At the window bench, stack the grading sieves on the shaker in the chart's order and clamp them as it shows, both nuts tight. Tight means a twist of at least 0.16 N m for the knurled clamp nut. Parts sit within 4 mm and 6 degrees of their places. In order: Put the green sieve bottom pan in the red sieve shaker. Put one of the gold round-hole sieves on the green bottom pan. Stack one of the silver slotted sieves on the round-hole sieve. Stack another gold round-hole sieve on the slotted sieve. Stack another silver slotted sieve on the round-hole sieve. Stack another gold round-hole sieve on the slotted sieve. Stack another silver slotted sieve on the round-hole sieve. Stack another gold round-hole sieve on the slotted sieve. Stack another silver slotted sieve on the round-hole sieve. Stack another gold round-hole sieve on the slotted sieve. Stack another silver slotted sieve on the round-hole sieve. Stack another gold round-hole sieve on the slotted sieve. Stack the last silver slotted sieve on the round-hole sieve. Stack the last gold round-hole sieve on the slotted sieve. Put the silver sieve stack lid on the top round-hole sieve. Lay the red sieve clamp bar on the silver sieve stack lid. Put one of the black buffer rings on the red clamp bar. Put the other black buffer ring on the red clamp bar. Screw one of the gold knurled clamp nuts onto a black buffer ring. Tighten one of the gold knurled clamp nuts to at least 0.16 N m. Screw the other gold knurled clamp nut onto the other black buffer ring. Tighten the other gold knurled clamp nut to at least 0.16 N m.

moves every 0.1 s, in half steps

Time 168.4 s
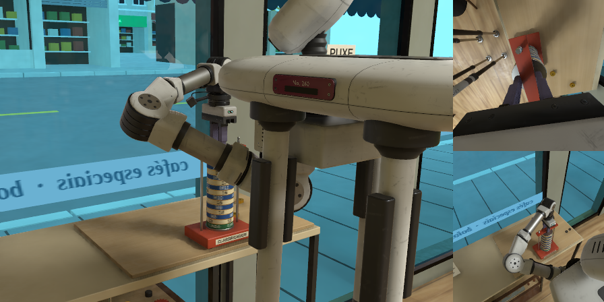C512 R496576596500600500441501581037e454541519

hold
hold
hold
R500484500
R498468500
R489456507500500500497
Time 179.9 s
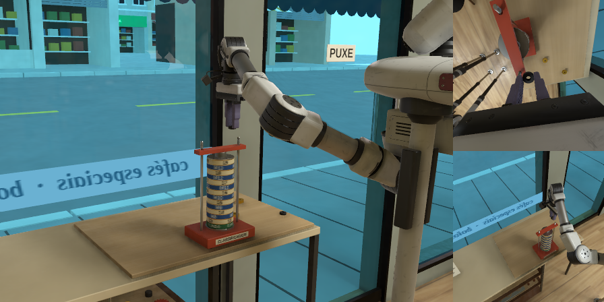C512 R504561608500600500442500581023e534542534

R415490415
R417494417e507496469
R419494421e510492475
R432498431e506494481
R449504446
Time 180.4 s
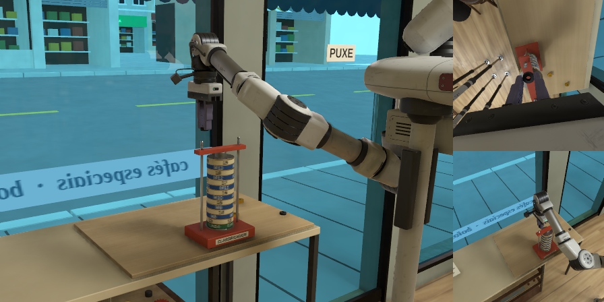C512 R485560588500600500442500581023e536542527

R471508470
R489510491
R498508500
R500506502
hold
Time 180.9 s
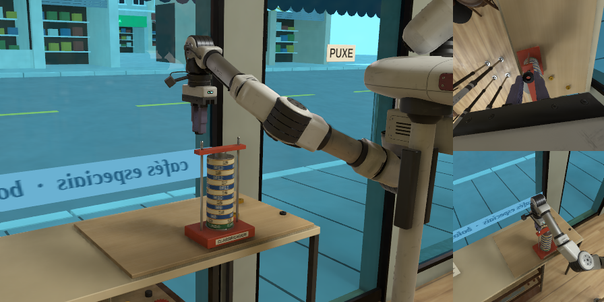C512 R482562586500600500442500581023e536543525

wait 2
R502502500
R504504502
R506508503
R506510505
R506510503
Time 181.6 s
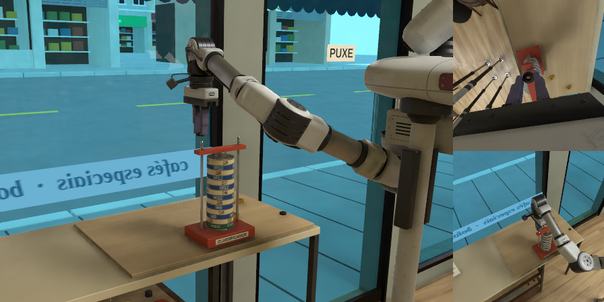C512 R483563587500600500442500582023e536544524

R504510502
R502512502
R502512502
R502512500
R500510500
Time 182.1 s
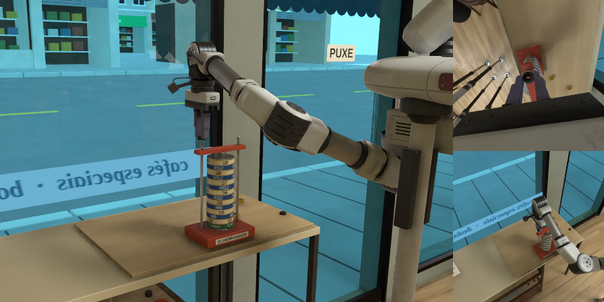C512 R484566587500600500442500581023e536545523

R500508500
R500508500
R500508500
R500508500
R500506500
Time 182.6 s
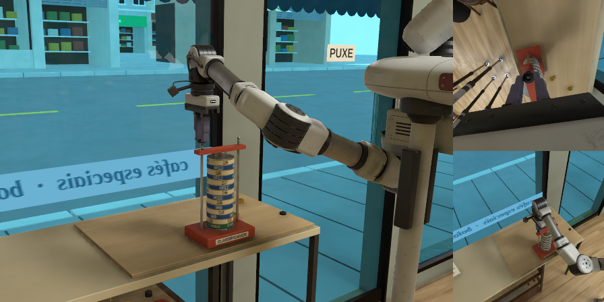C512 R484568587500600500442500581023e535546522

hold
hold
hold
R500514500
R500528500
R500528500
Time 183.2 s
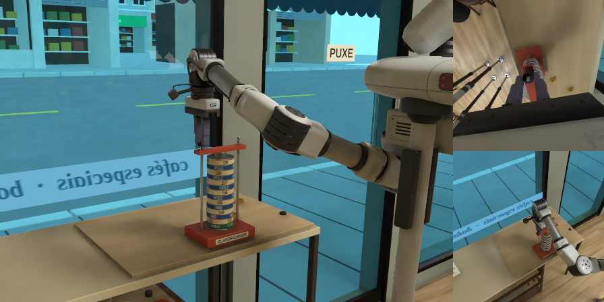C512 R484571587500600500442500582023e535548521

R500516500500500500517
R500506500
hold
hold
hold
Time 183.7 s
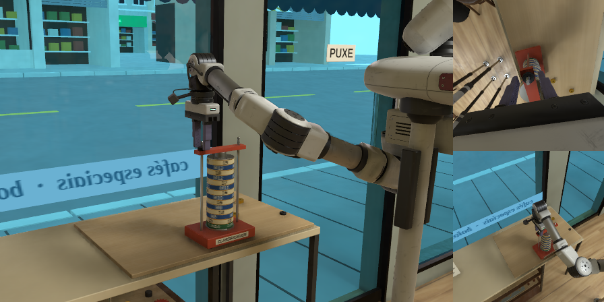C512 R484574587500600500442500581040e535549520

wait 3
R500488500
R500476500
R500464500
R504460504
R520464518
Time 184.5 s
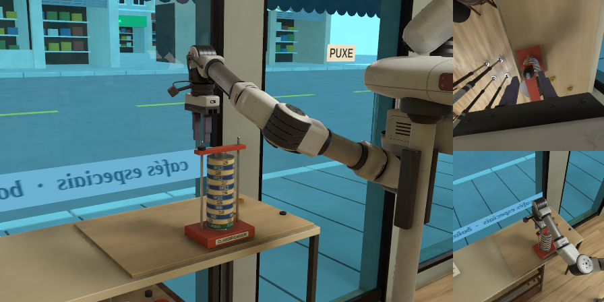C512 R484567587500600500442500581040e535546522

R541470535
R563480553
R578488566
R584494573
R587500575
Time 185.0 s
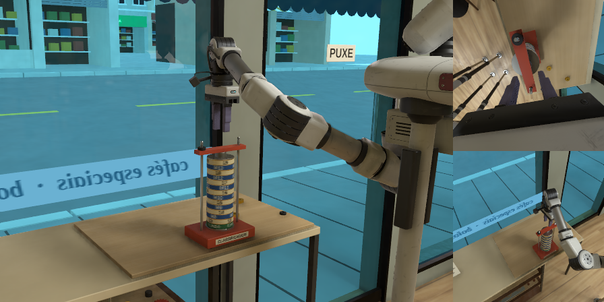C512 R500562601500600500442500582040e536542527

R587510575
R584522573
R578540570
R572556564
R565570559
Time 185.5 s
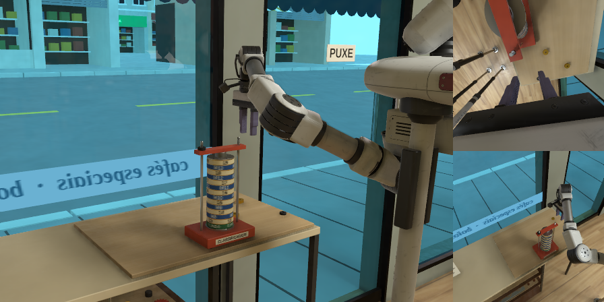C512 R521570619500600499442500581040e534542536

R561578555
R557584551
R553586552
R550586550e489524535
R552588550
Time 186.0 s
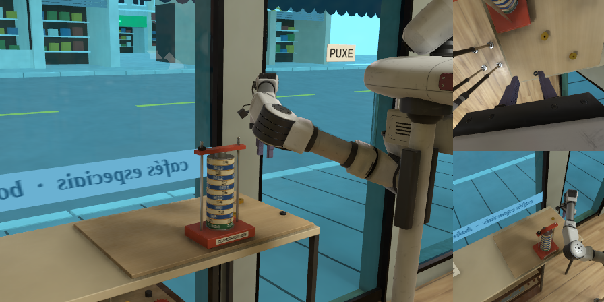C512 R535591633500600499442500581040e531549544

R552588548
R550590548
R548592546
R544594542
R537598535
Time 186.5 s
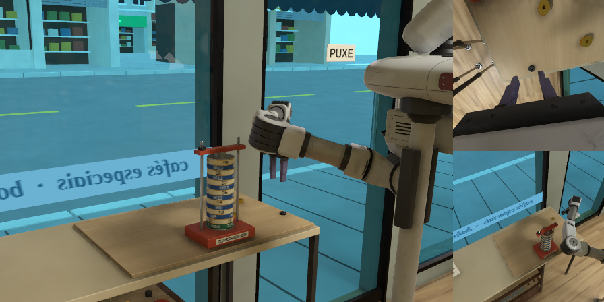C512 R547615645500600499442501581040e529558556

R531598530
R522586520
R511566511
R504542502
R502522500
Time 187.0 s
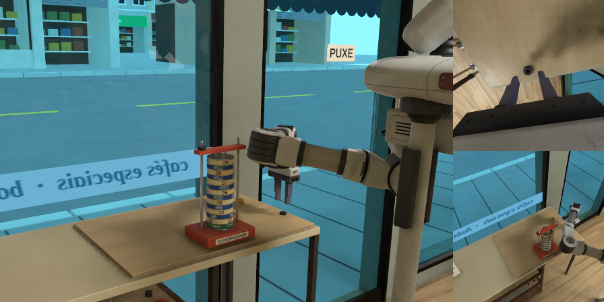C512 R552634649500600499442500581040e528567563

R500508500
R498504500
hold
R500500500
hold
hold
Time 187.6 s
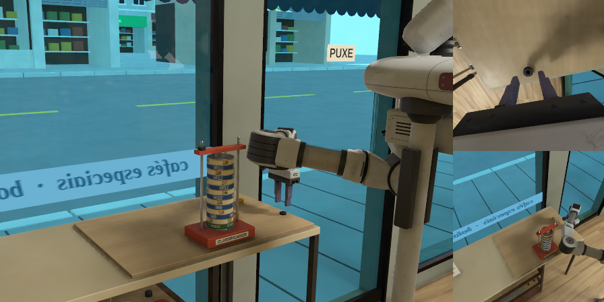C512 R552635649500600500442500581040e528567563

R502520500
R502538502
R502542502
R500532502
R500520500
